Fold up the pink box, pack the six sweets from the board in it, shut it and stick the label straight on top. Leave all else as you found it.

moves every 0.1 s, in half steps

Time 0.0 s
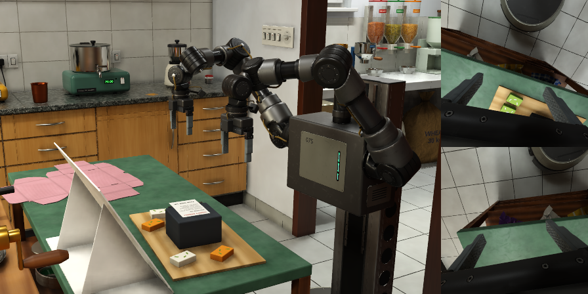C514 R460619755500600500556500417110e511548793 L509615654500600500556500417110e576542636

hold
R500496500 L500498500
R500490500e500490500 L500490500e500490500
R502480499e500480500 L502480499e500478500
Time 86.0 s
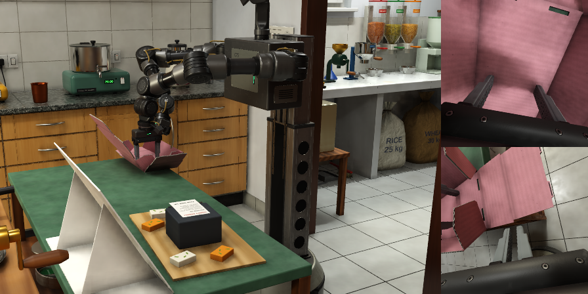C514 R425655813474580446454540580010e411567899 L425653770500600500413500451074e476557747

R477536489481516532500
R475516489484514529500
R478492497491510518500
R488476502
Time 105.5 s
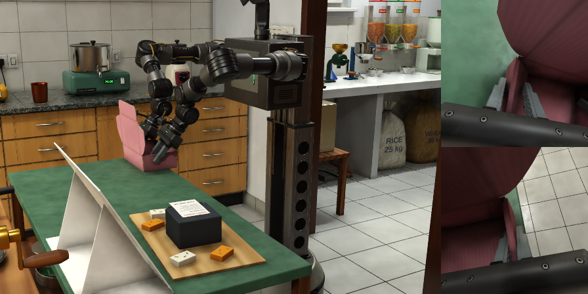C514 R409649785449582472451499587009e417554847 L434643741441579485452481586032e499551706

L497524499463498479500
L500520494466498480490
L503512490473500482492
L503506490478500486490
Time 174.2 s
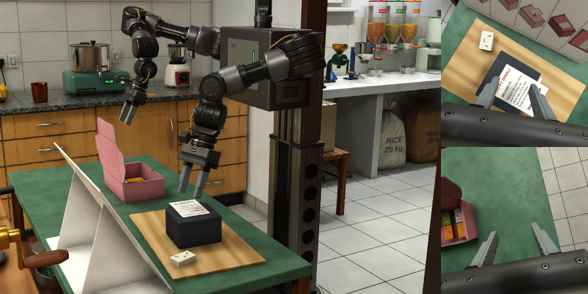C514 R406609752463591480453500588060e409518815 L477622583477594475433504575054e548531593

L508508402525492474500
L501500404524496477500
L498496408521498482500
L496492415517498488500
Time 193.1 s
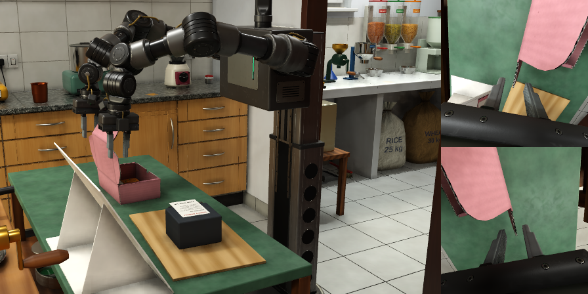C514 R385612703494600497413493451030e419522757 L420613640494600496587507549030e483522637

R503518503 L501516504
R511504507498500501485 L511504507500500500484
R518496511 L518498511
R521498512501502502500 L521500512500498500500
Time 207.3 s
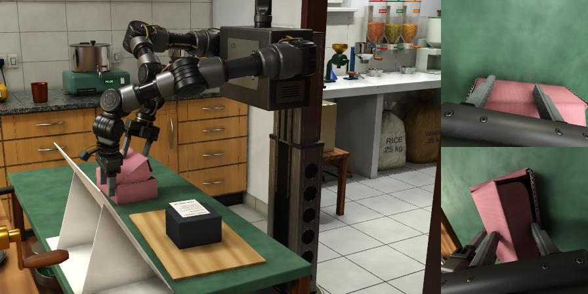C514 R423628687471594483582534547060e423530747 L406645662490598518452480585070e473553654

R497524497
R503526501500500500497
R506522504500500500514
R511512507
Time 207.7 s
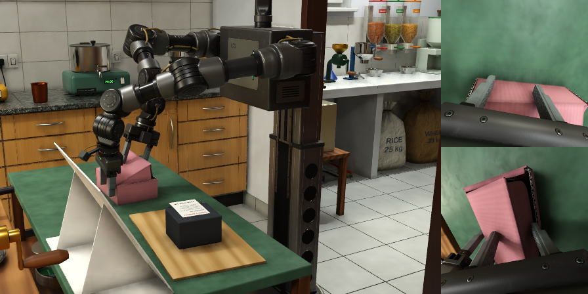C514 R423632687470594483581535547059e423534746 L406645662490598518452479585070e473553654

R516504509500500500526
R518504511
R516512509501500497500
R511524507
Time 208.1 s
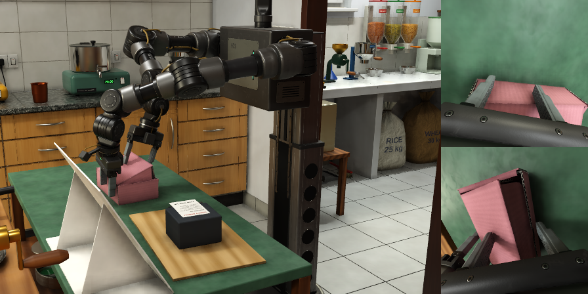C514 R426634689470594483581535547084e423535746 L406645662490598518451479585070e473553654

R505530502
R503532501
R503530501
R501524502e502512495
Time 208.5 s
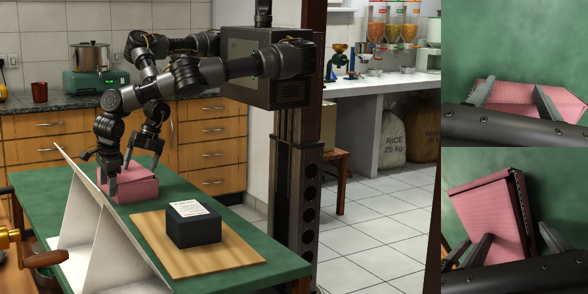C514 R427639689470594483581535547086e424539746 L406645662490598518451479585070e473553654

R500520500
R500516500
R500512500
hold
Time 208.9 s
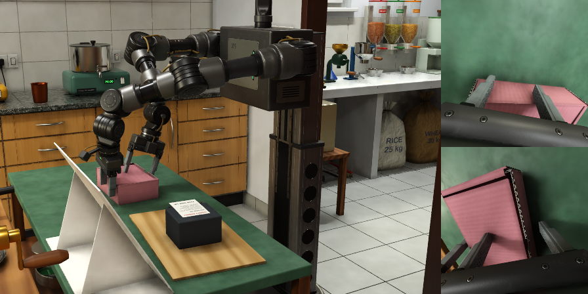C514 R427641689470594483581535547086e424540745 L406645662490598518451479585070e473553654

R500506500
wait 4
L498502501
hold
L497502499
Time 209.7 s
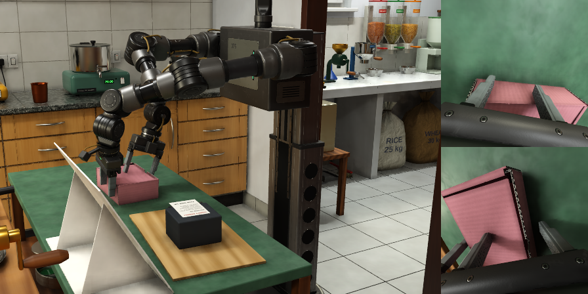C514 R427641689469593482581535547087e424540745 L406645662490598518452479585070e473553654

hold
hold
R500482500 L497456492500500500460
R500454500 L501414485
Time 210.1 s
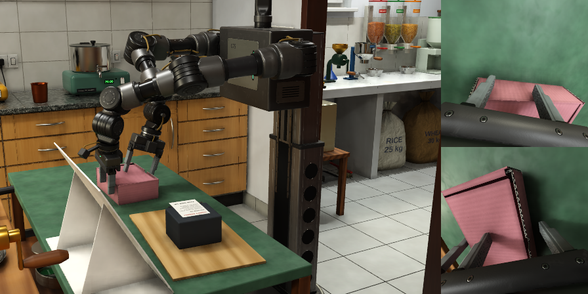C514 R427641690470594483581535547086e424540745 L406643662490598518452480585069e473552654

R500424500 L524398471
R503414501500500500460 L555422468501496502500
R500432500500498500460e503444508 L558450467502486512500
R499460498502494499460e502464506 L548476473501478523500
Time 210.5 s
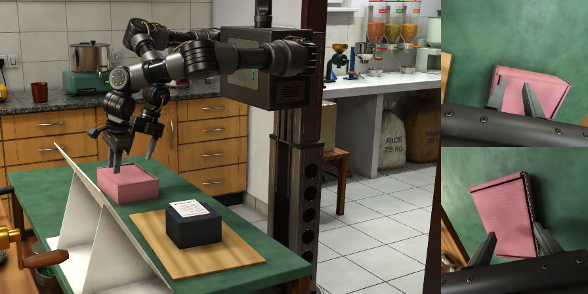C514 R427625690470594482581535547068e423528747 L414626656485597517449478583030e482538634

R495480498506486500462 L539492478503474527500
R491482499507478502500 L536494481503472527500
R488484502507474502500 L536494481503470527500
R486484503507472502500 L538492481502470529500
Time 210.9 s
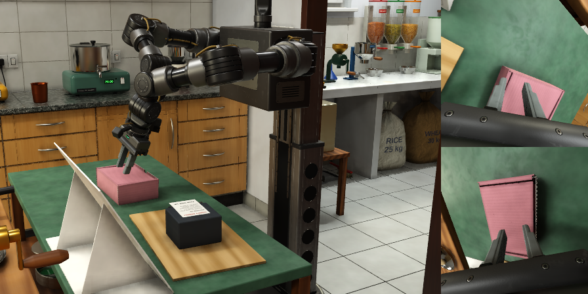C514 R425621690472594482572533561030e423524749 L422625650461591512438464570030e498540615

R485488501507472502500 L538492481502472529500
R484490497509472501500 L540494480503472527500e568518451
R480492498509472501500 L539494478503472527500e566520458
R480494498507472502500 L539494478501472527500e564524463
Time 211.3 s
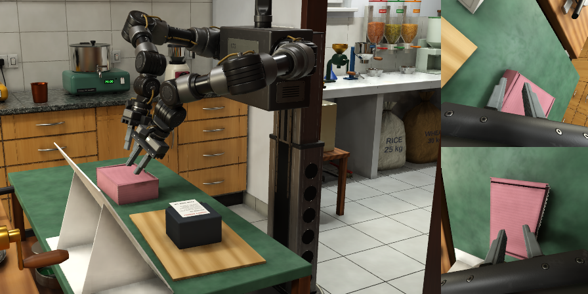C514 R422619689475595483558529576030e423522751 L430623646442582503433450556030e513544605

R482494502507472502500 L539492478501472527500e563530468
R481492500507472502500 L539490478502472529500e562528472
R481494500507472502500 L541494477502472529500
R481494500507472502500 L541494477502472529500
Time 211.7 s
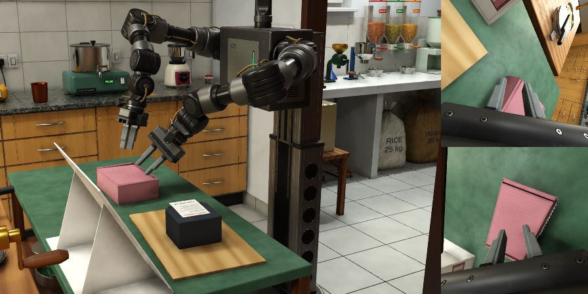C514 R418618689477596483541526588030e422520752 L438621641428568491435436542030e525550599

R480494498507472502500 L539492478501472527500
R481494500507474502500 L539490478501472527500
R484494501507478502500 L534492482502476525500
R487494500506480500500 L530494483501480521500
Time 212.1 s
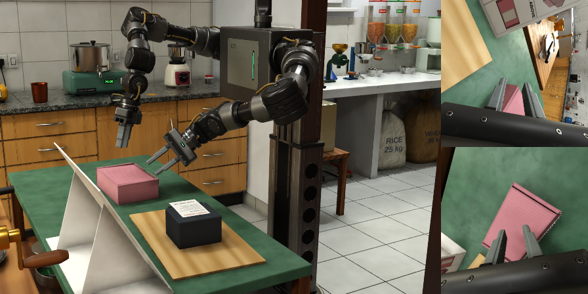C514 R414617689479596484524521595030e422519753 L446620637420555478441425529030e539561596

R489496499504482501500 L525492485500484519500e563590512
R487496500504484501500 L523492486500484517500e555606525
R488496502504484501500 L522492484500484517500e541614539
R489496499504484501500 L522492484500484519500e528618552
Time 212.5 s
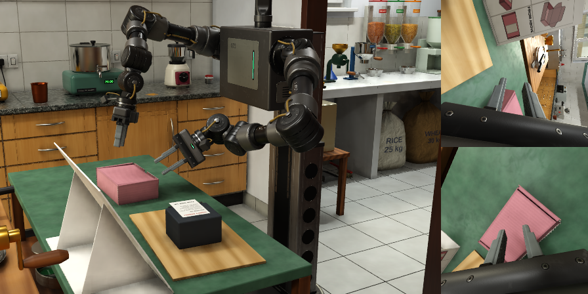C514 R412616689481597485512518598030e422517753 L452618635417546469446418521030e549579600

R487496500505482502500 L524494479498482520500e525626567
R485496501505478502500 L531492474498476524500e529634583
R483494500507474502500 L541494471499470528500e537630595
R481494500507472502500 L546494469498468530500e544612597
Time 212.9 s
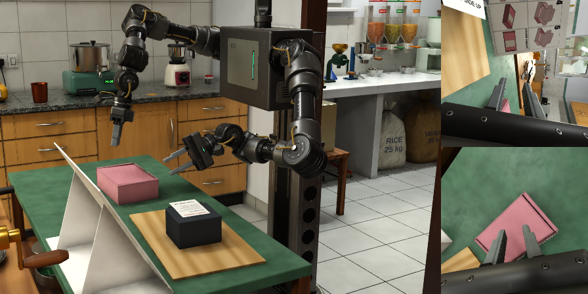C514 R408615689482597486496514599030e423516753 L459617630417534456457410512030e556603614

R481492500507472502500 L549492470498468530500e549594593
R481494500507472502500 L548490473498468530500e548578589
R481494500509472501500e499504498 L548490473498468530500e545564586
R479494501509472501500e497508499 L548490475497468528500e541554583
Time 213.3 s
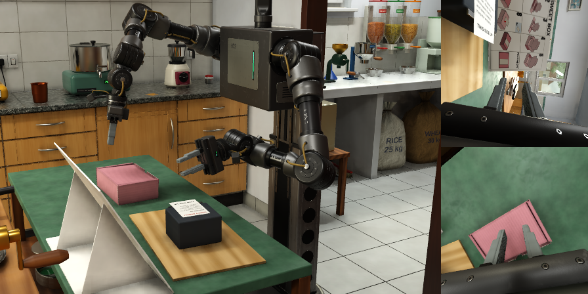C514 R405614689484598488476508597030e424516752 L469615625423518439475403504030e567619631

R480494503507474502500e497510499 L549490477499468528500e539548584
R482494502507474502500e499506498 L549490477500470530500e538544584
R481494500507472502500e502504495 L553490475499470528500e539538582
R481494500507472502500e506502492 L559492475498474526500e542526574
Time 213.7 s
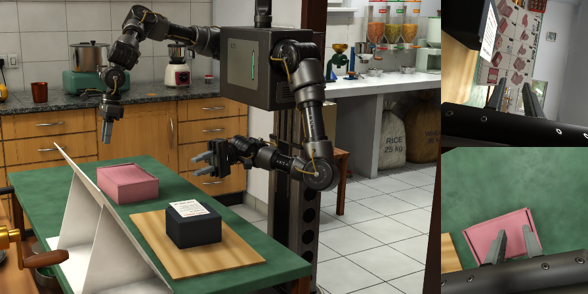C514 R400612689485598490457503590030e423517752 L479613620435504424493400500030e575627647

R483494500507476502500e504502492 L555492477498480520500e542516560
Re501504496 L533496486499488511500e524508534
hold
hold
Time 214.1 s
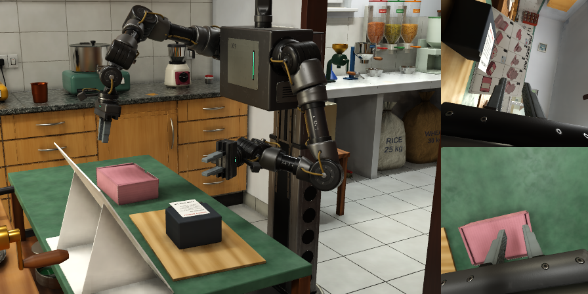C514 R399612689485598491450500587030e424518751 L485612617441500420500400500030e581629655

R500500500500500500500
L498502501
L493528492e511502513
L485562482e519506531
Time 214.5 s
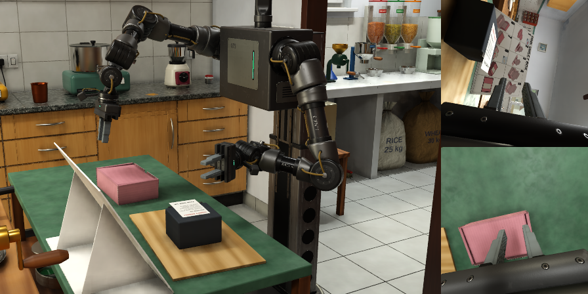C514 R399612689485598491450500587030e424517751 L484616616441500419500400500030e581630656

L480586473e513506525
L477588470
L472566463
L470538457
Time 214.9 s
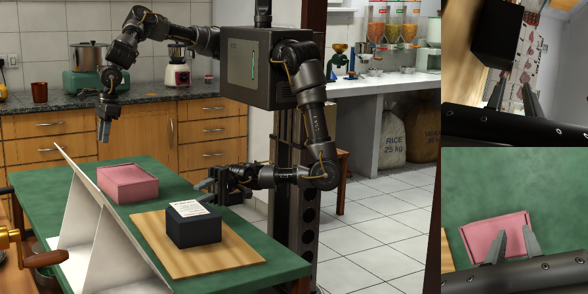C514 R399612689485598491450500587030e424517751 L479631609441499419500400501030e581630658

L473518459
L476506466
L485502480
L493500492
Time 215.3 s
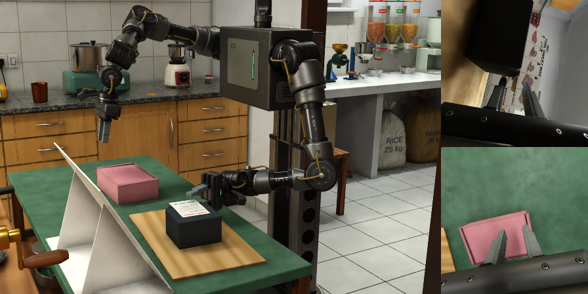C514 R399612689485598491450500587030e424517751 L475633603441500419500400500030e576630654

hold
L500498500500500500470
hold
hold
hold
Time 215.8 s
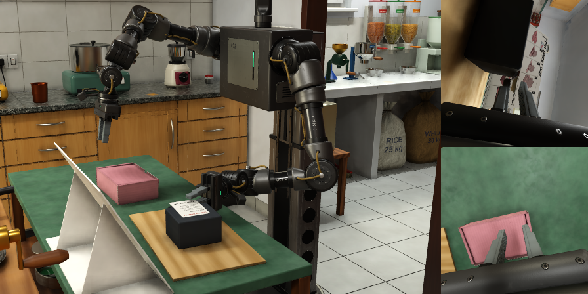C514 R399612689485598491450500587030e424518751 L475633603441500419500400500010e576630654

hold
hold
hold
hold
L501494502
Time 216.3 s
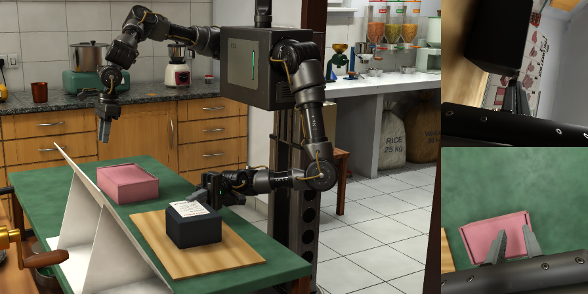C514 R399612689485598491450500587030e424518751 L475633603441500420500400500000e576630654

L501482502
L501464502
L501446504
L507426508
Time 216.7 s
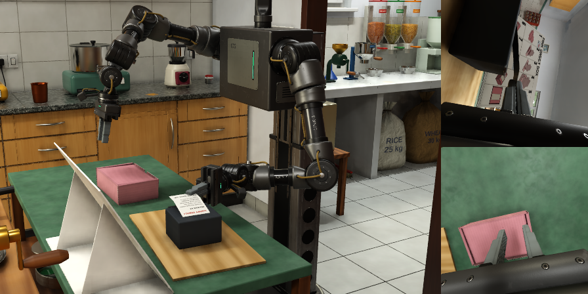C514 R399612689485598491450500587030e424518751 L475628603441500419500400500000e576629653

L511422513
L508446512e496498495
Le496498495
L500496500
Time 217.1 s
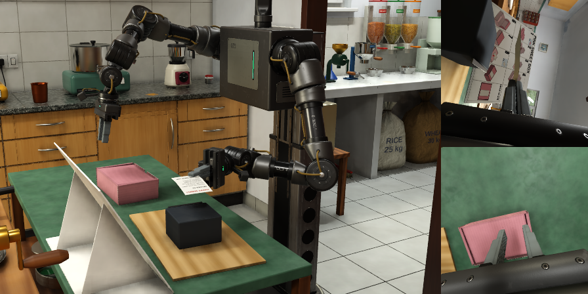C514 R399612689485598491450500587030e424517751 L476615605441500420500400500000e576629652

hold
hold
hold
hold
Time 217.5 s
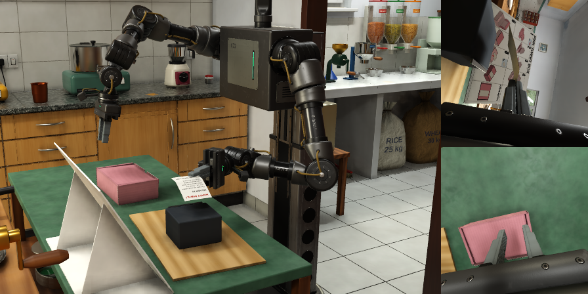C514 R399612689485598491450500587030e424517751 L476615605441500419500400500000e576629652

hold
L500498500
hold
hold
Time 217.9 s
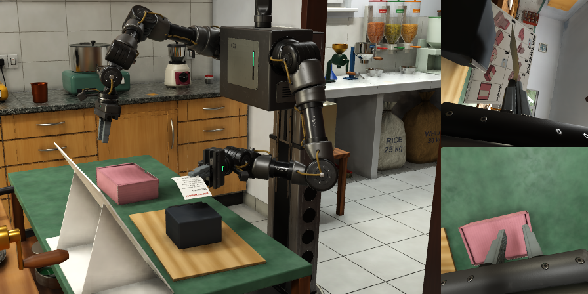C514 R399612689485598491450500587030e424517751 L476615605441500419500400500000e576629652

hold
L483500525500516500500
L468500549502532499500
L462502562503540497500
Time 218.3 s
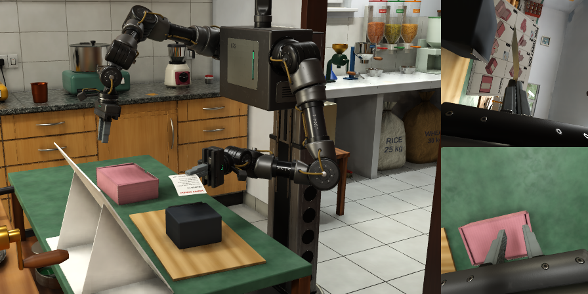C514 R399612689485598491450500587030e424517751 L473615610433500426500400500000e579627649

L463502564503540497500
L463500564502540499500
L460500562502540499500
L461500564501540497500
